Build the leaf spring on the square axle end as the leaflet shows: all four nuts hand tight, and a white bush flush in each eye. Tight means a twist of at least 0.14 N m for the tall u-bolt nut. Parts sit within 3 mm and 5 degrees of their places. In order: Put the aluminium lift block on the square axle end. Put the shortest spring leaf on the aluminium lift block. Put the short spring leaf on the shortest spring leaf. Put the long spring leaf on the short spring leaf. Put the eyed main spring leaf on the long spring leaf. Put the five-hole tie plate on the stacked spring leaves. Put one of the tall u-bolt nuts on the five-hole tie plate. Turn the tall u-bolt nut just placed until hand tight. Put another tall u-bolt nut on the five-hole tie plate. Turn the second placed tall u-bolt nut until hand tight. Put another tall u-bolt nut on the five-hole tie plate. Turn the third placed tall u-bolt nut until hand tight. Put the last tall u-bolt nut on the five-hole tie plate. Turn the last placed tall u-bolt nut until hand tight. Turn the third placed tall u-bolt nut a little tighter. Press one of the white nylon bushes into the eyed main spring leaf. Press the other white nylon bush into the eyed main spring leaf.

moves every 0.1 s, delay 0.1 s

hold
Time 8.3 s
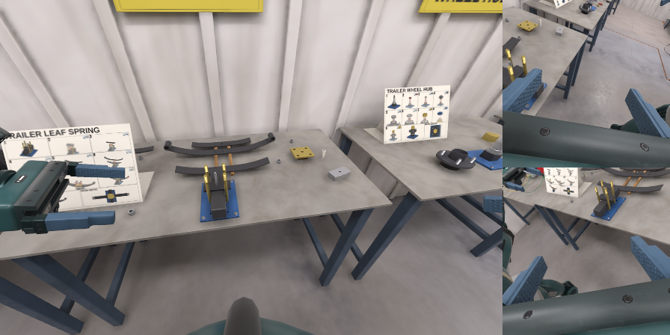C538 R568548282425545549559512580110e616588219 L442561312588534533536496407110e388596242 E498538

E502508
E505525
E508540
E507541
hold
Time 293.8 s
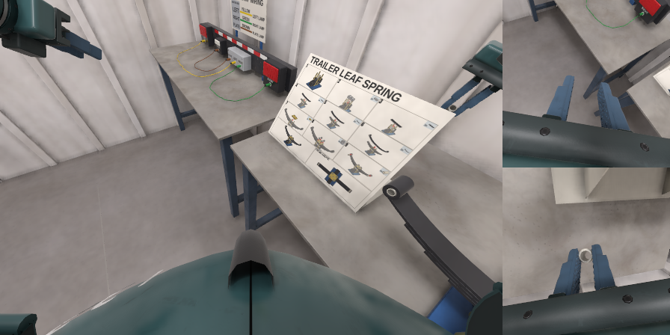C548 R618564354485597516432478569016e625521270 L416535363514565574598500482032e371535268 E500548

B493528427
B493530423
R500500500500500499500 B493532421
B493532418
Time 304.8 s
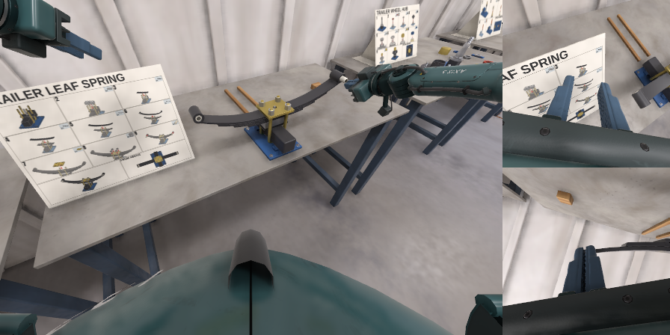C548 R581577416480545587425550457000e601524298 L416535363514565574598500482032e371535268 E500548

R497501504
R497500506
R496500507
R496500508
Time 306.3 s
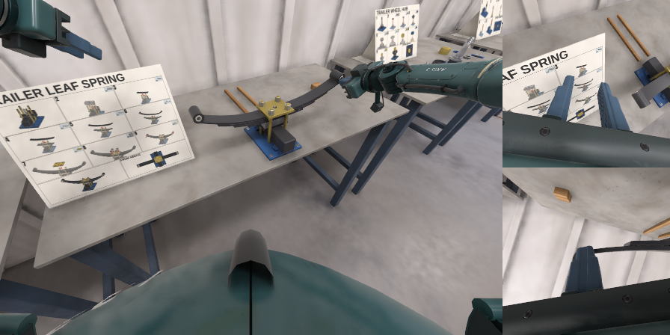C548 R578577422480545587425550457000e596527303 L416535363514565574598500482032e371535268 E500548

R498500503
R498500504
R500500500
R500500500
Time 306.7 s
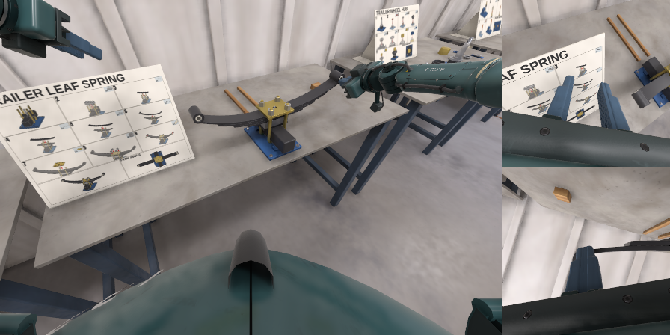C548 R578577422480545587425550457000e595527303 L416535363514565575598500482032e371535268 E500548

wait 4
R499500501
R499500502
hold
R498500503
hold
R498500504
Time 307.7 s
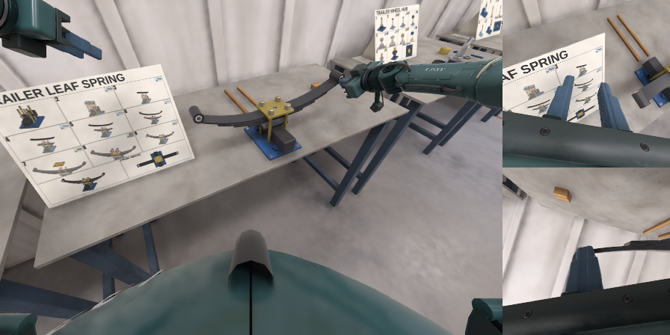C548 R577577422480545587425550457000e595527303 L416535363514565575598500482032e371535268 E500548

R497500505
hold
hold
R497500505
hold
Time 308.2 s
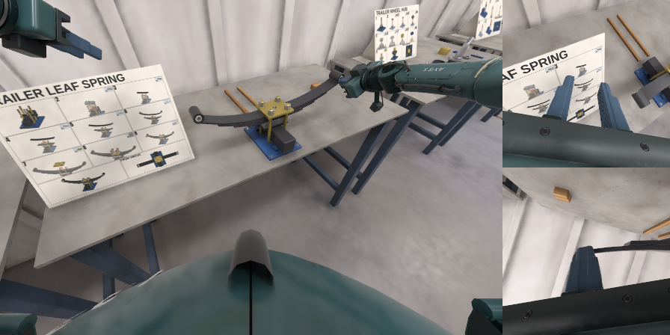C548 R577577422480545587425550456000e595527304 L416535363514565575598500482032e371535268 E500548

R497500506
hold
hold
R496500506
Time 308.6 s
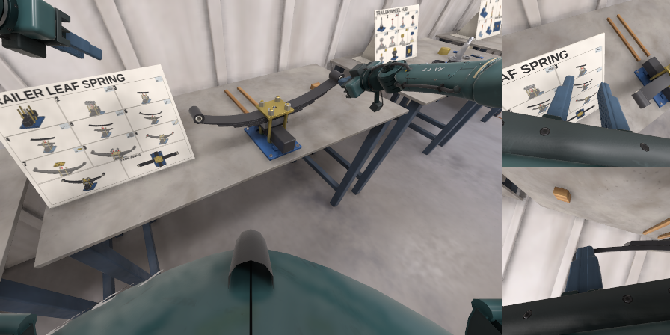C548 R577577422480545587425550456000e594527304 L416535363514565575598500482032e371535268 E500548

hold
R496500506
hold
hold
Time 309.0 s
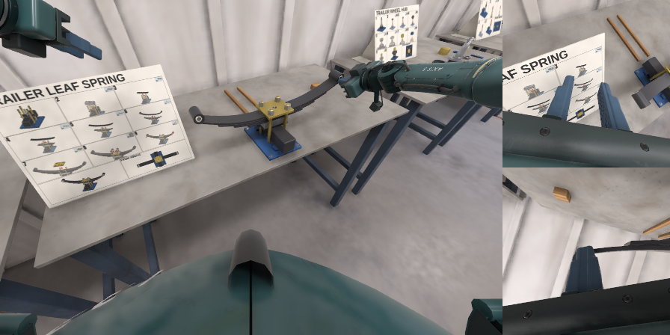C548 R577577423480545587425550456000e594527304 L416535363514565575598500482032e371535268 E500548

R498500504
R499500500
R503500493
R508499483500500500540
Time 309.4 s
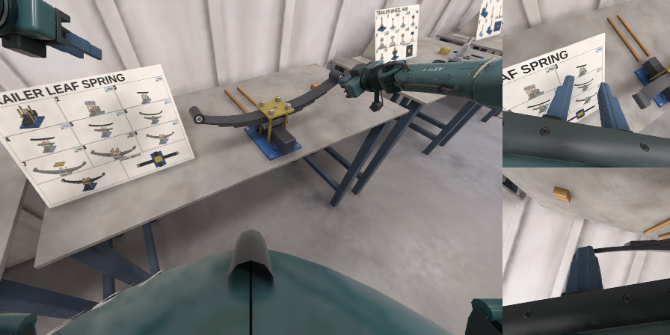C548 R577577422480545587425550457000e595527303 L416535363514565575598500482032e371535268 E500548

R515499474500501500540
R517500470500500500540
R515500471500500500540
R513500475500500500540
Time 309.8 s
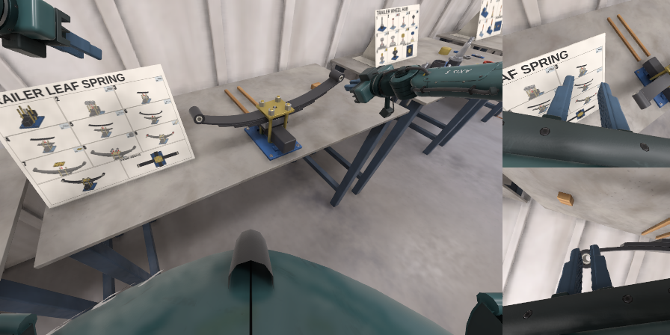C548 R583577412480545587425550457016e604522296 L416535363514565575598500482032e371535268 E500548

R509500483500500500540
R506500490500500500540
R502500495499499500537
hold
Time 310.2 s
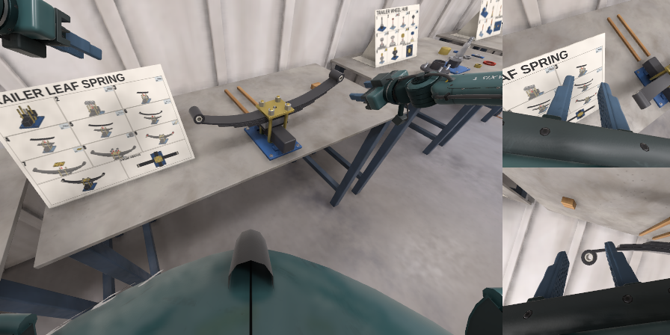C548 R587577404481545587425550457052e611520289 L416535363514565574598500482032e371535268 E500548

hold
R500500501
hold
hold
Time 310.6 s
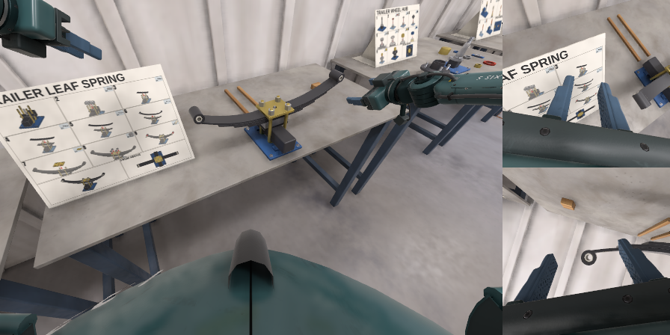C548 R587577404480545587425550456080e611520289 L416535363514565574598500482032e371535268 E500548

hold
hold
hold
hold
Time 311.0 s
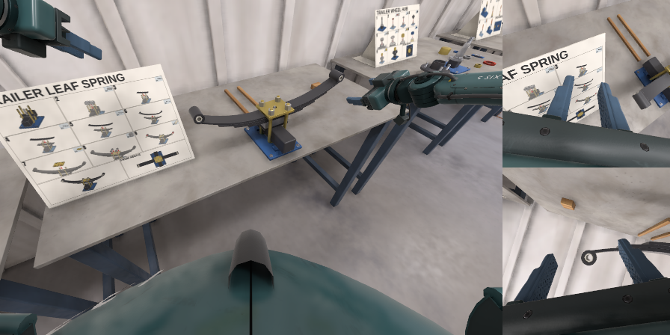C548 R587577404480546587425550456080e611520289 L416535363514565574598500482032e371535268 E500548

hold
hold
hold
hold
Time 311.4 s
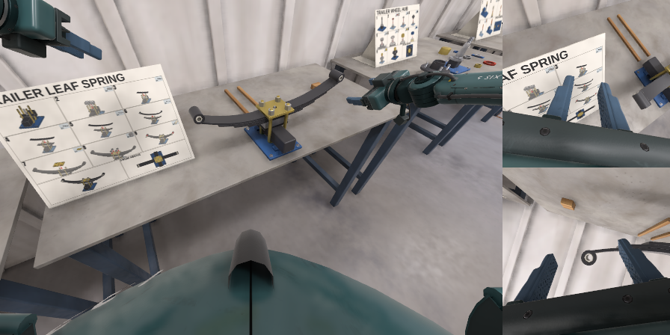C548 R587577404480546587425550456080e611520289 L416535363514565574598500482032e371535268 E500548

done
